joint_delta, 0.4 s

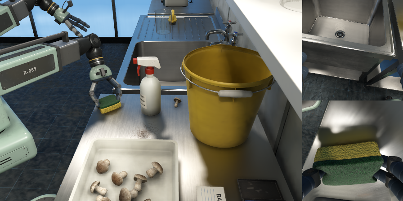R joints -19 85 79 -26 -100 28, 497 -125 926, -9 -50 -86, 98 -17 0, 67, tips 0 -47 145, 12 37 147, -12 37 146. L joints 24 100 54 45 -80 28, 611 237 1103, 55 -51 -66, -63 -77 7, 126, tips 0 75 145, 12 -74 147, -12 -74 147. Torso joints 674. Camera 22 -968 1535, 54 65 -54, 76 -65 -3

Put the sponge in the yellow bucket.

R507492450500510498485t500506500i500496500m500496500
